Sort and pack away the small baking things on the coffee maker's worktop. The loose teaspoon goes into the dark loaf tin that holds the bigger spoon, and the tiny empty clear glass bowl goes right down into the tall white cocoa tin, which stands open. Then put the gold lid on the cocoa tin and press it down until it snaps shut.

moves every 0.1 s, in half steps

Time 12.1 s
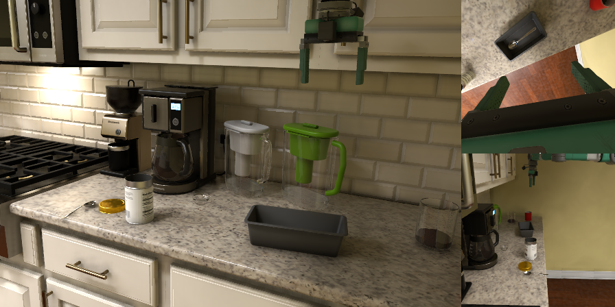C514 R554511458505600501583497444110e465452447

hold
R500504500
R500512500e500512500
R500524500e500524500
R500536500e500536500
R500544500e500542500
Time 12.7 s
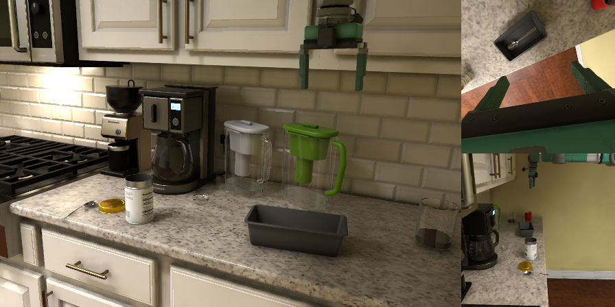C514 R554514458505600501583497444110e465456447

R500552500e500548500
R500554500e500550500
R500550500e500548500
R500542500e500544500
R500542500e500542500
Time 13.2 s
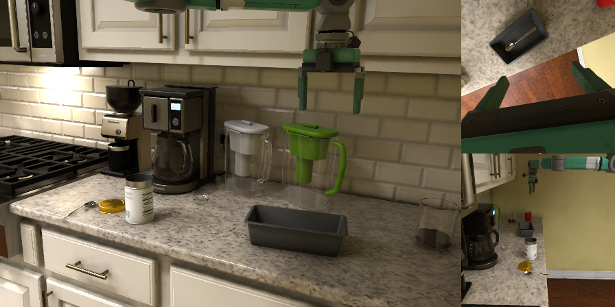C514 R554527458505600501583496444110e465467447

R500540500e498538501
R500544500e500542500
R500546500e500548500
R500552500e500552500
R500552500e500552500
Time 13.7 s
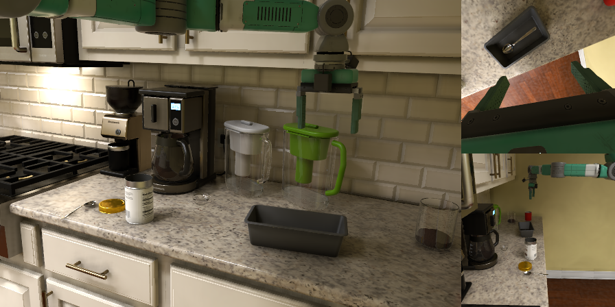C514 R554538458505600501583496444110e465478447

R500550500e500552500
R500550500e500552500
R500548500e500550500
R500548500e500548500
R500546500e500546500
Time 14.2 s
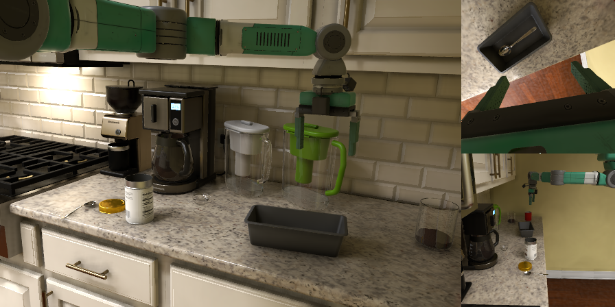C514 R554549458505600501583496444110e465490447

R500544500e500544500
R500542500e500542500
R500538500e498538501
R500536500e500540500
R500526500e500532500
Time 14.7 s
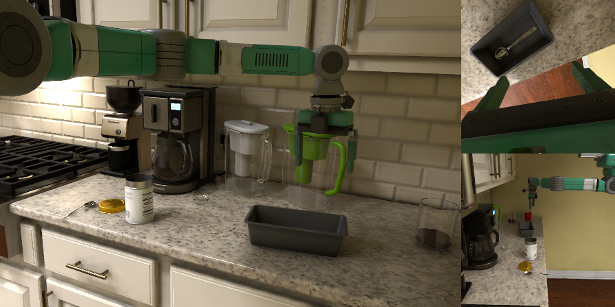C514 R554559458505600501583496444110e465500447

hold
hold
hold
hold
hold
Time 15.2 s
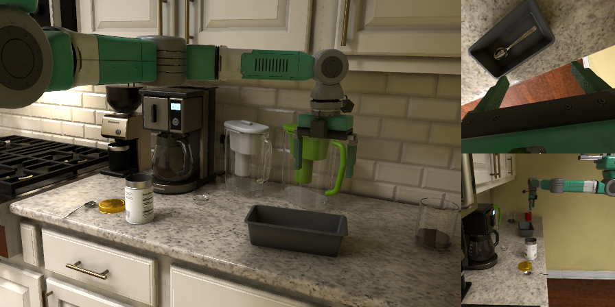C514 R554561458505600501583496444110e465502447

R486500504502500499500
R469498510503498498500
R437496521507498496500
R415496526511498495495
R394496532513498494500
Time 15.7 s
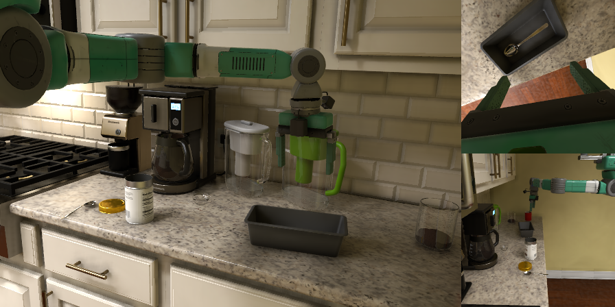C514 R542560462508599507583497444105e454501452

R387498531513496494491
R386502533513496494500
R386506530513496494493
R385508528513496494500
R383510529513496494492
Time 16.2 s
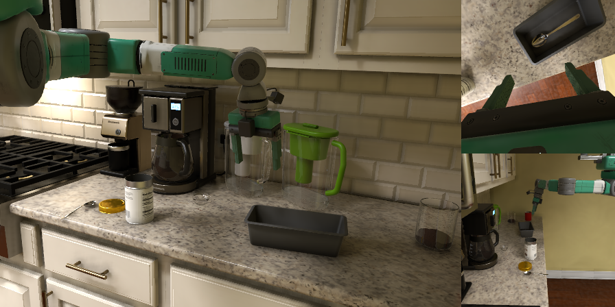C514 R515560469513597518585498447083e424499456

R385512528513496494500e377512486
R387514527513498494493e379514477
R387516527513496494500
R385518528513496494492
R388518529513496494500
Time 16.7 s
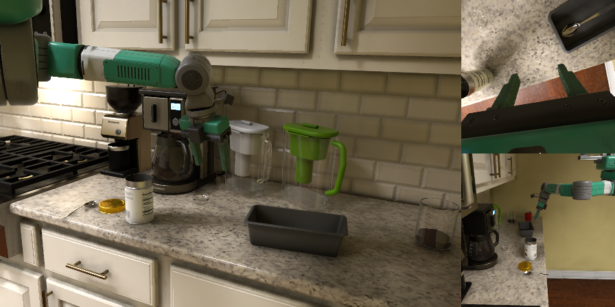C514 R488564476518594529586499449068e395502450

R385520528513496494493
R387522527513496494500
R387524527513496494492
R390524528513498494500
R390526528515496493493
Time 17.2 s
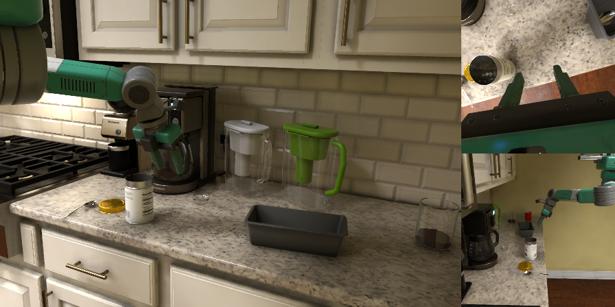C514 R461569483522589540587500451046e369505435

R388528529515496493500
R388530529515496493493
R390530532513496494500
R390532532515496493497
R394534532515496493500e450516418
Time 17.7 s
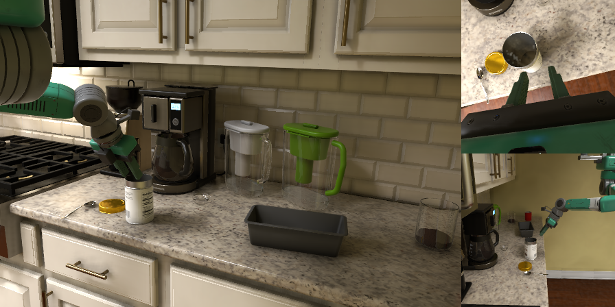C514 R438576489525583549589501454036e351511415

R393536533515496493500e458514423
R393538537513496494500e467514433
R396540538513496494500
R398542541515496493500
R402544543515496493500
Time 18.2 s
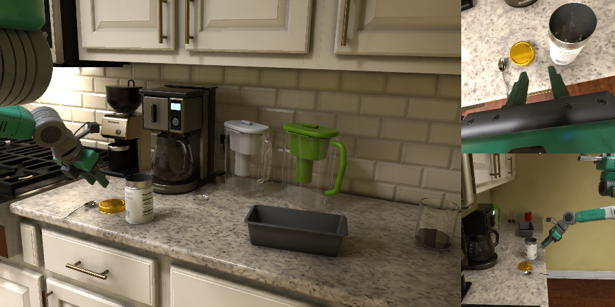C514 R411586499528575560590501457036e344515399

R405550548515496493500
R413552553515496493500e503512501
R422558557515496493500e510512520
R435556558513498494500e515510531
R456548550510498496500e517512534
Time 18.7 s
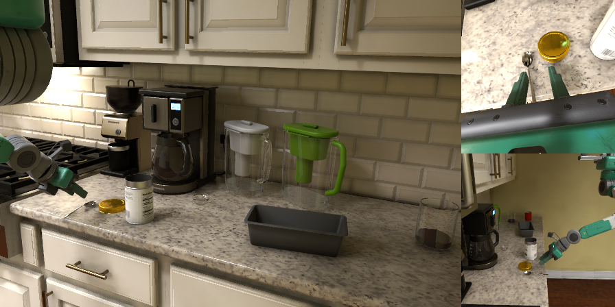C514 R393597510530567568591500459036e345518400

R473532536507498496500
R488516519503498498500
R495506508
hold
hold
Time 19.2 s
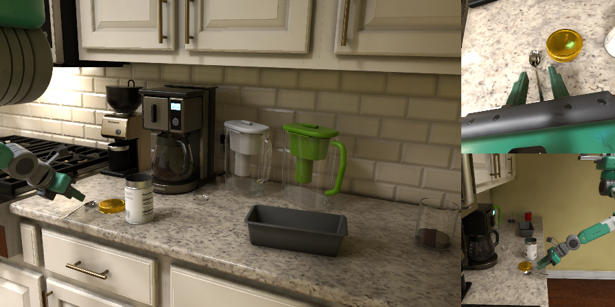C514 R389602515531564570592500460036e347519404

hold
R499508503
R499520506500500500496
R499536510500498500500
R499544513500498500494
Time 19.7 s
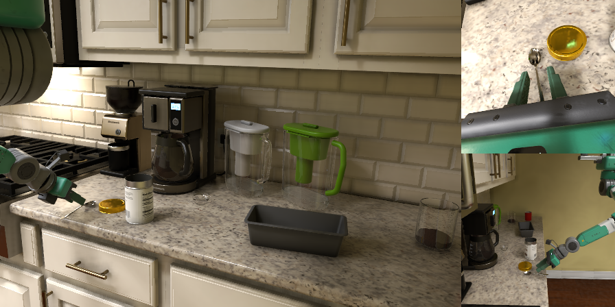C514 R389605516530564570592500460032e348521406

R497542514
R498530511
hold
R500506500500498500500
hold
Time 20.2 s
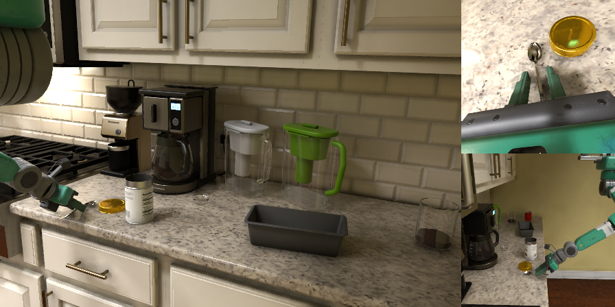C514 R389611518530564571592500461030e351524409

hold
hold
R498500501500500500470
hold
hold
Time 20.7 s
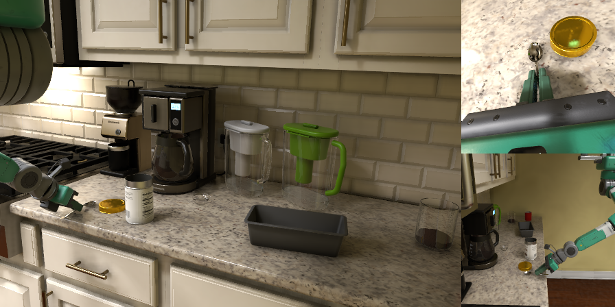C514 R389612518530564571592500462005e351525408

hold
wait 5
Re500518488
Re499536477
Re500550467
R504490502500502500500e502542473
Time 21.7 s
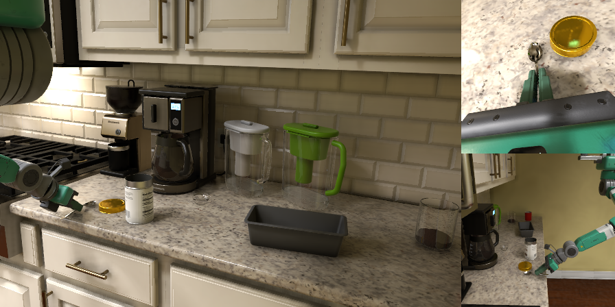C514 R389612518530564571592500461005e351530405

R509476506500504500500e500518486
R522450517501510502500
R537428529499516503500
R556412536498522504500
R571408538498526504500
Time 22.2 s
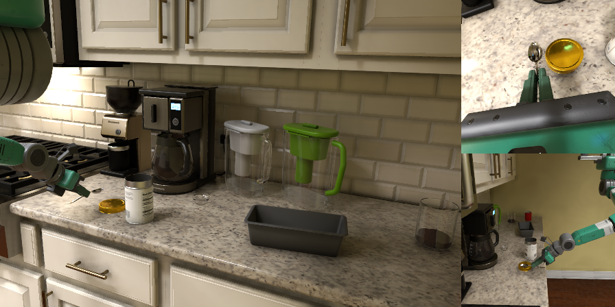C514 R395599523535565567588501453005e351526408

R586410531498528504500
R593416524498528504500
R601424514498528504500
R606432503498530504500
R613444492498528504500
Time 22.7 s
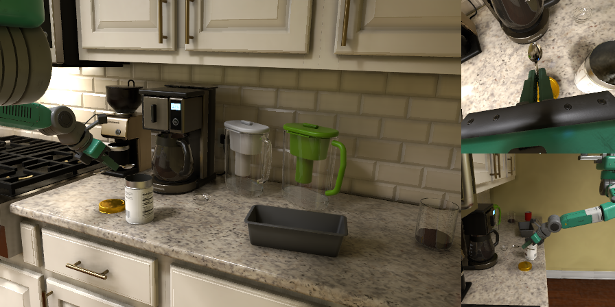C514 R415582527545568558577503436005e355516419

R619454481498528504500
R620466473498528504500
R621476466498530504500
R621484459498528504500
R619490453498528504500
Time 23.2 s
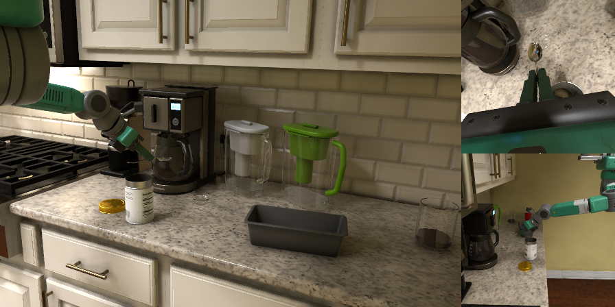C514 R446572521556571543558504418005e362510428

R619498448498528504500
R617504445498528504500
R616508443498528504500
R614512441498528504500
R613516440498528504500
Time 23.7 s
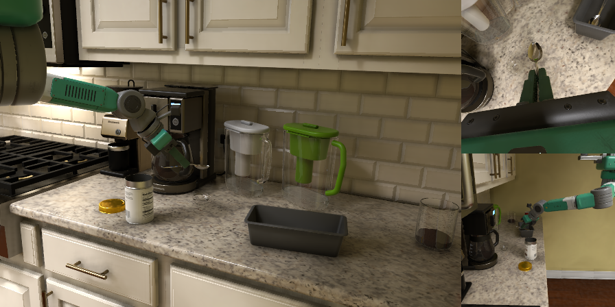C514 R474573508561574528537505407005e373509438

R612518438498528504500
R611520436498528504500
R610522437498528504500
R610524437498528504500
R610526437498528504500
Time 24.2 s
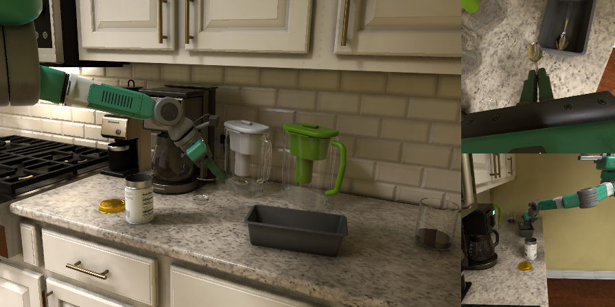C514 R500578493564576512515504401005e389511447

R611524439498528504500
R612524441498528504500
R610524442498528504500
R611524444498528504500
R610522446498528504500
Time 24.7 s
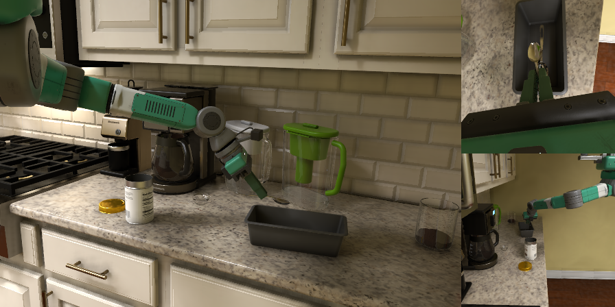C514 R526584479562578496491502400005e411516453

R608520453498526504500
R590516462499522503500
R565510475499516503500
R535504487
hold
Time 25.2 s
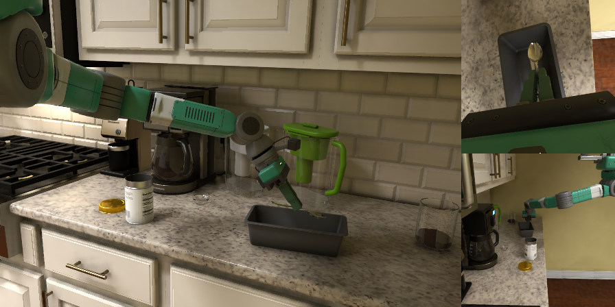C514 R545588471558580485475500403005e431520454

hold
hold
hold
R500516500
R501534502
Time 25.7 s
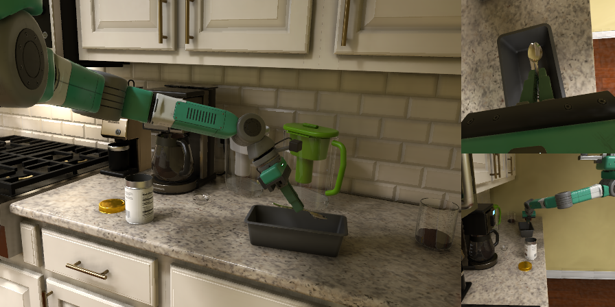C514 R546589471558580485476500403005e431521454

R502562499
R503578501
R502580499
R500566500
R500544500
